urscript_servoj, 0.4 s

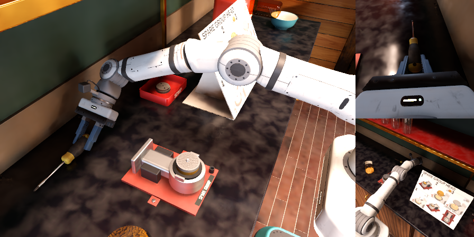R joints -8 73 41 56 68 75, 803 276 938, 2 78 -63, 100 -1 1, 31. Torso joints 548. Base. Camera 319 640 1506, 34 -68 -65, -88 -47 2
servoj([-0.1385, 1.2822, 0.7111, 0.9702, 1.1923, 1.3164])
rq_move(182)
set_torso([0.548])
set_base([0.000, 0.000, 0.0000])

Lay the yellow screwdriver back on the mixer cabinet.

servoj([-0.1420, 1.2838, 0.7021, 0.9475, 1.1940, 1.3246])
rq_move(145)
set_base([0.000, 0.000, -0.0001])
